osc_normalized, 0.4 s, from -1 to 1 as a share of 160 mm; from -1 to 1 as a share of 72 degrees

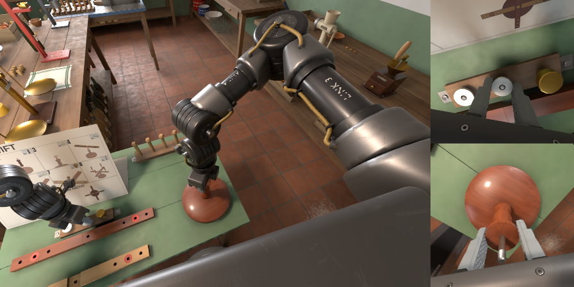R 374 -57 148, 0 0 -100, 81 -59 0, 42. L 408 386 30, 0 0 -100, -42 -91 0, 30. Base. Camera 121 -20 702, 58 -17 -80, -28 -96 0

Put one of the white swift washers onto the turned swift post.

[0.000, 0.000, 0.000, -0.001, 0.000, -0.113, -0.03, 0.000, 0.000, 0.000, 0.000, 0.000, 0.000, 0.58, 0.000, 0.000, 0.000]
